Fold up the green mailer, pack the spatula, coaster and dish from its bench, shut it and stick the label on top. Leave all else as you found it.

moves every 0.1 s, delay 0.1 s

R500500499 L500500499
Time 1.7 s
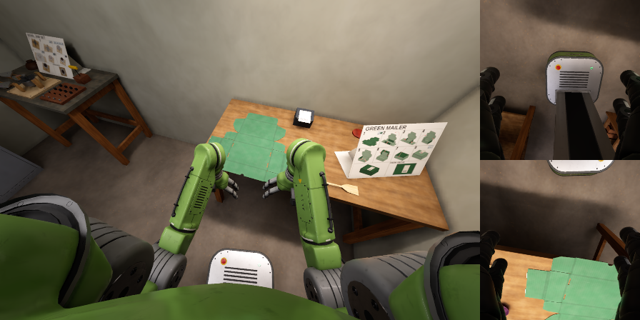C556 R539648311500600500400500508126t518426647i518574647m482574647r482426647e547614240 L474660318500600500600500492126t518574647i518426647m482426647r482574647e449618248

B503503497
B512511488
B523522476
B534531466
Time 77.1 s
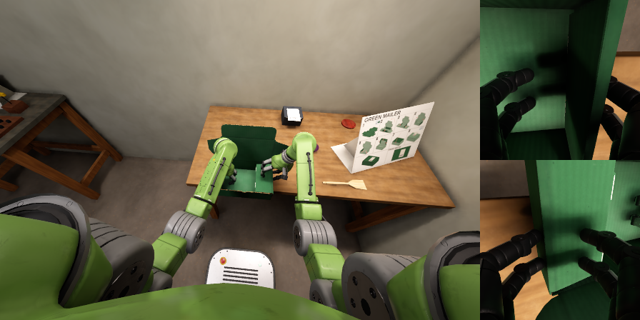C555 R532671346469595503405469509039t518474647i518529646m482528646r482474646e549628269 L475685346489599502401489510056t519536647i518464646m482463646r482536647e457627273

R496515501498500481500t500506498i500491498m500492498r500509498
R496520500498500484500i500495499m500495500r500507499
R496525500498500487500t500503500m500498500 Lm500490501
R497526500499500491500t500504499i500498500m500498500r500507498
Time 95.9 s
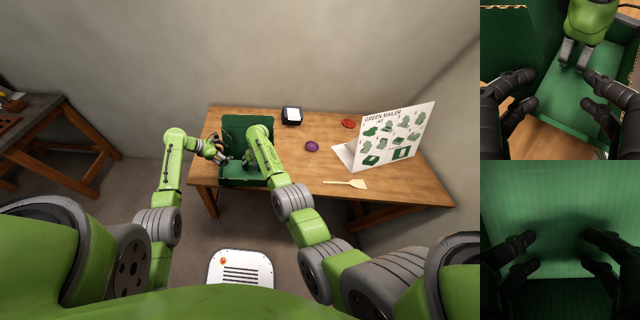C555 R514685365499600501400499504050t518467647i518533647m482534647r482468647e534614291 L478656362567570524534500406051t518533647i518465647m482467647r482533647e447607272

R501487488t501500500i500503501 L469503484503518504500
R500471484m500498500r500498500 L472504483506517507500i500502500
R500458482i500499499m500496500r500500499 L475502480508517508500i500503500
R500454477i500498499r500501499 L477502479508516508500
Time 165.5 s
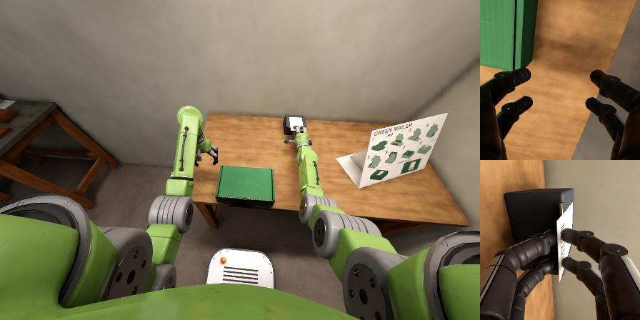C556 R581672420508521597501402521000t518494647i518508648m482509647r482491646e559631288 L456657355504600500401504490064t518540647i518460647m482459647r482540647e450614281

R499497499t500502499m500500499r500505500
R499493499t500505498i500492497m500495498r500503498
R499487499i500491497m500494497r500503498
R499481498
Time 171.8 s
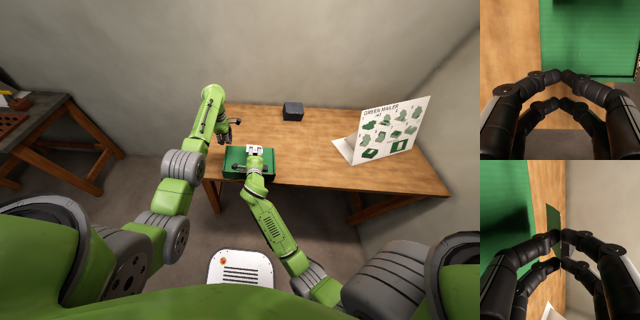C556 R513649362508534594503406534000t518495647i518507647m482507646r482493646e548643238 L479654382514599499491500400000t518507646i518494646m482493646r482506646e458596306

R499497494500500500500
Lt500497499i500503499
R500499498
hold
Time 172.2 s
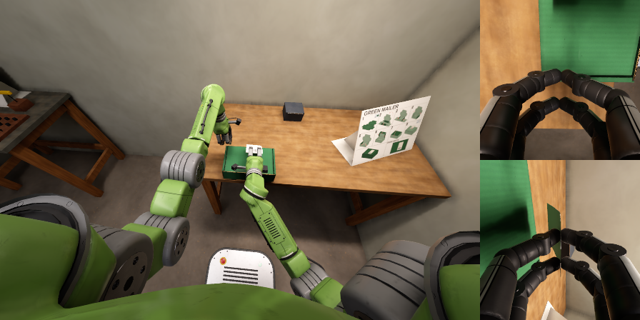C555 R513648361507534594503406534000t518495647i518507647m482507646r482493646e548644239 L479654382514599500491501400000t518507646i518494646m482493646r482506646e459596307

hold
Lm500504499
R500501498 L503499498
R499513496499500500500 L517500496500500502500
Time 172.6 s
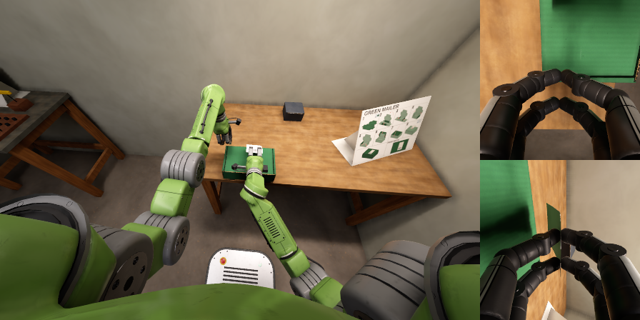C556 R513649361508534594503406534000t518495647i518507647m482507646r482493646e548643238 L479654382514599499491500400000t518507646i518494646m482493646r482506646e458596306

R499526496497500500500e500500499 L533502495500500503500e518505503
R500529496495500501500e501501499 L542504495501500504500r500496498e523505504
R500524495495500501500t500504498i500493497 L543505496501500504500e524500502
R500520494495500501500e500501499 L543504496500500504500e525495505
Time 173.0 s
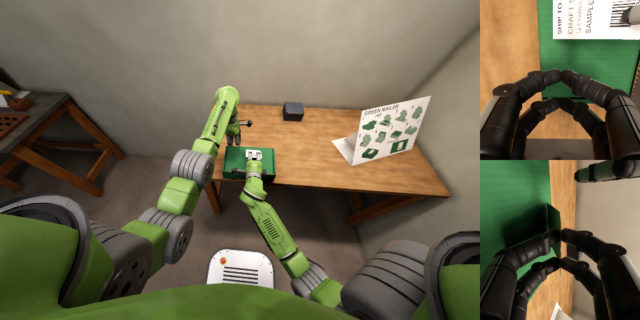C556 R513658361507539592503408539000t518495647i518507647m482507646r482493646e548643238 L492655381509600500491500400000t518507646i518494646m482493646r482506646e465597307

R499516494495500500500 L542503495500499504500
R500510495 L542503495501499504500
Re500499500 L539505495501500504500e526499505
L525510494e516506501
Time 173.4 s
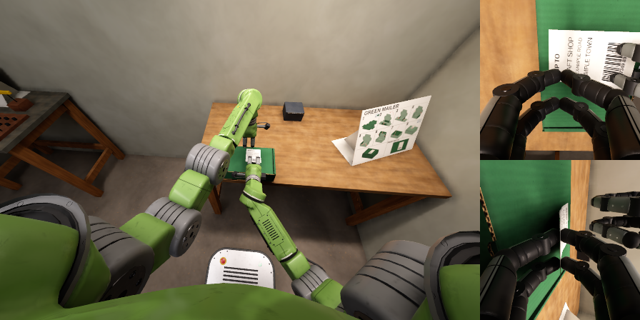C556 R513664358508543590503410543000t518494647i518507647m482507646r482493646e549644237 L510657380503600499492500400000t518507646i518494646m482493646r482506646e475594309

Re499499501 L509517494e505512498
L499522494
L498522494
L498520495
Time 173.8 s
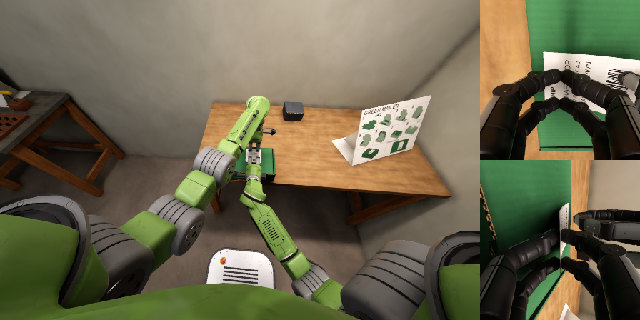C556 R512664359507543590503410543000t518494647i518507647m482507646r482493646e548643237 L514665378502600499492500400000t518507646i518494646m482493646r482506646e479598309

L499517496
L500516498
L500518497m500502499
L499518497t500488495i500517492m500516492r500482492
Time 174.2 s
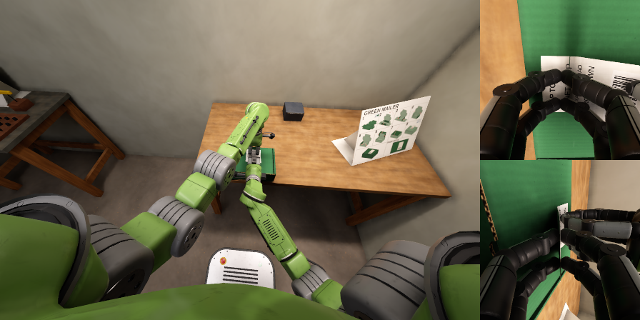C555 R513664359508543590503410543000t518494647i518507647m482507647r482493646e549643238 L514669378502600501492501400000t518507646i518495645m482495645r482507645e479601309

L499518497t500478488i500530481m500529482r500469481
Lt501473483i500536474m500535475r500463474
Lr500464475
R500501502 Lt501474484
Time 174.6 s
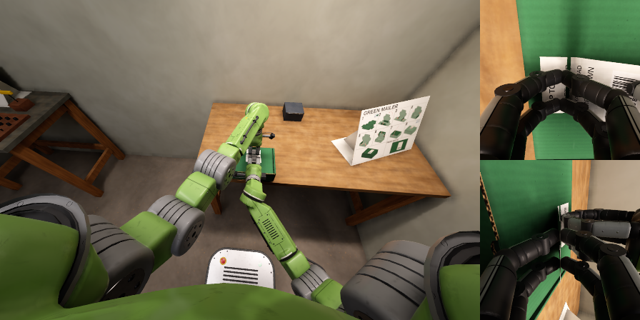C555 R513664360508543590503410543000t518494647i518507647m482507647r482493646e549643239 L514669379502600501492501400000t518506645i518497644m482496644r482505644e479601310

Li500534475
Lm500535476r500463476
hold
Rt500504499i500495498 Lt500504502i500497502m500496503r500504503
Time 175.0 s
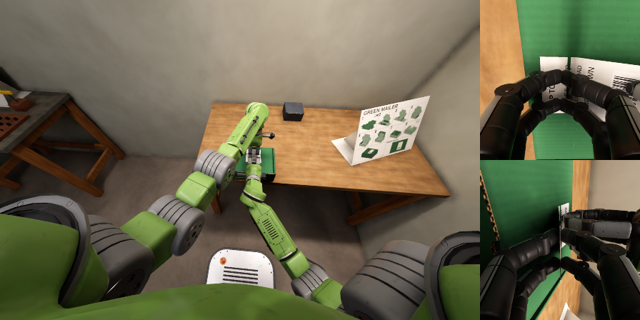C555 R513665360508543590503410543000t518494647i518507647m482507647r482493646e549643239 L514669379502600501492501400000t518506644i518496644m482496644r482505644e479601310

Rt500502499i500498499m500499499r500501499 Lt500500502i500500502m500500503r500499503
Rt500499500i500501500m500501500r500499500 Li500500502
Ri500501500r500499500 Lt501498501
Rt500498500i500502500m500502500r500498500 Lt501496498i500507497m500506498r500494498
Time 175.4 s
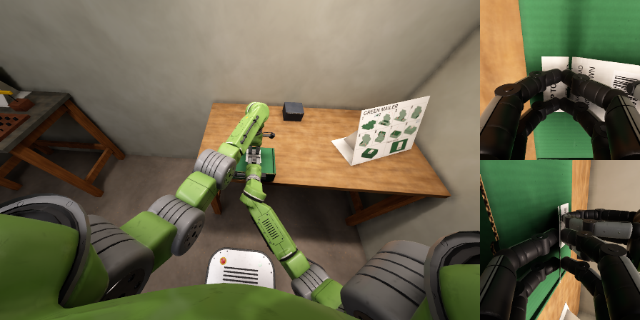C555 R513664360507543590503410543000t518493647i518507647m482507646r482492646e549643239 L514669379502600502492502400000t518507646i518495646m482495646r482506646e479600310

Rt500497500i500503500m500503500r500497500 Lt501485492i500523487m500522488r500479488
Lt501475485i500535476m500534477r500466477
Rr500498500 Lt500473483i500537473m500537474r500463474
Rt500498500i500501500m500501500r500498500
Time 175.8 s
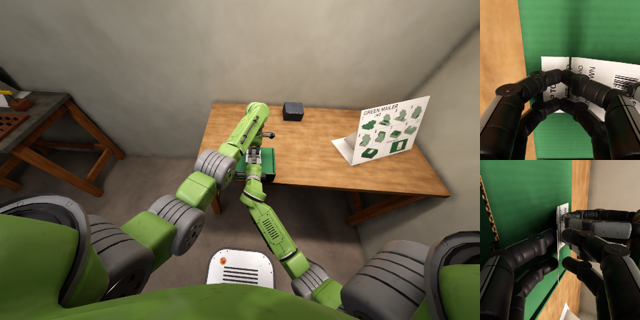C555 R513664360507543590503410543004t518490647i518510647m482510646r482490646e549643239 L514669379502600501492502400000t518506645i518496645m482496645r482505645e479600310

Rt500496499i500503500m500503500r500496500
Rt500496499r500495500
Rt500497499r500495500
Rt500497499i500503499m500503500r500495500
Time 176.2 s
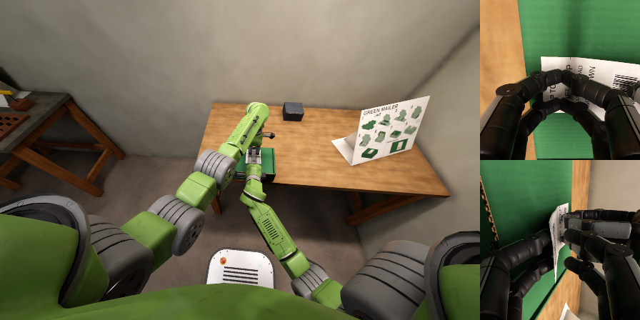C555 R513664360508543590503410543011t518485647i518512647m482512646r482486646e549643239 L514669379502600501492502400000t518506645i518497645m482496645r482505645e479600310

Rt500497499m500503500r500495500
Rt500497500i500504500m500504500r500494501
Rt500497500i500504500m500504500r500493500
Rt500497500r500493500
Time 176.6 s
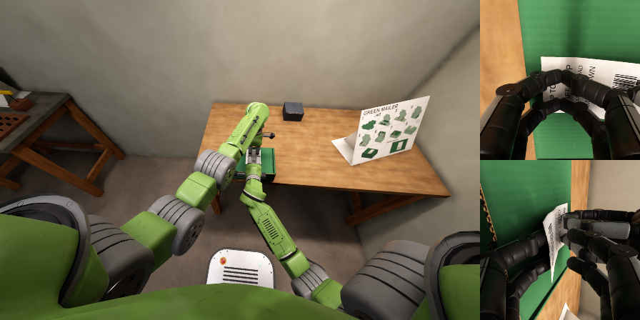C555 R513664360508543590503410543018t518481646i518516646m482516646r482482646e548643239 L514669379502600501492502400000t518506645i518497645m482496645r482505645e479600310

R500501497i500502500r500493500
R499500494t500499500i500502500m500501500r500495501
R499500491t500501499i500498499m500497499r500500499
R499500489t500504499i500495499m500495499r500505499 Lm500535475
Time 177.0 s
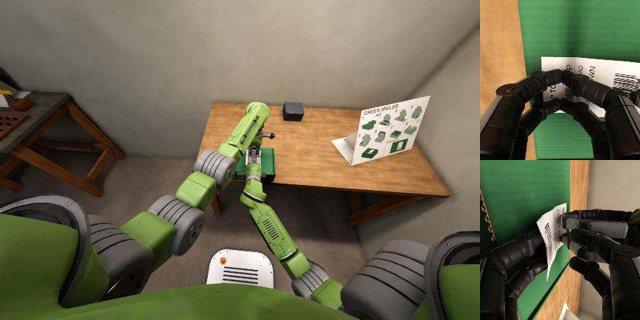C555 R513664359508543590503410543025t518477647i518518646m482518646r482478647e549643238 L514669379502600501492501400000t518506645i518497645m482496645r482505645e479600310

R499500488r500506498
R499500486
R499499485t501504499i500498500m500498500r500505498
R499498484
